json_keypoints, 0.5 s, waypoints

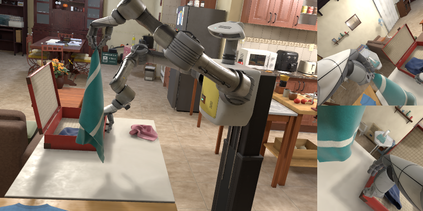R 624 -164 142, 5 1 -100, 100 6 5, 48, tips 13 18 134, 25 83 135, 7 83 135, -11 83 131. L 675 31 602, 16 -7 -98, -88 43 -18, 0, tips 18 -47 132, 25 -63 135, 7 -63 134, -11 -58 131. Base. Camera 719 1344 762, -24 -93 -29, -97 21 11
{"right": {"points": [617.6, -164.4, 262.2, 589.9, -165.8, 140.5, 658.2, -161.4, 144.2], "thumb": [13.3, 18.4, 134.4], "index": [25.1, 83.2, 135.2], "middle": [6.6, 82.9, 135.3], "ring": [-11.3, 83.4, 131.2]}, "left": {"points": [655.8, 39.8, 719.9, 666.3, 35.6, 600.0, 684.0, 26.9, 603.6], "thumb": [18.1, -46.8, 132.3], "index": [24.9, -63.1, 135.0], "middle": [6.6, -62.5, 134.5], "ring": [-11.2, -57.9, 131.3]}, "base": [0.0, 0.0, 0.000]}

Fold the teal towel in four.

{"right": {"points": [617.5, -164.5, 262.8, 589.9, -165.9, 141.1, 658.2, -161.5, 144.9], "thumb": [12.9, 18.2, 134.4], "index": [25.0, 83.3, 135.2], "middle": [6.6, 82.4, 135.2], "ring": [-11.3, 83.0, 131.2]}, "left": {"points": [656.1, 39.8, 721.1, 666.6, 35.6, 601.2, 684.3, 26.9, 604.7], "thumb": [18.0, -56.3, 128.6], "index": [23.5, -54.3, 131.8], "middle": [6.4, -58.8, 132.7]}, "base": [0.2, 0.0, 0.000]}
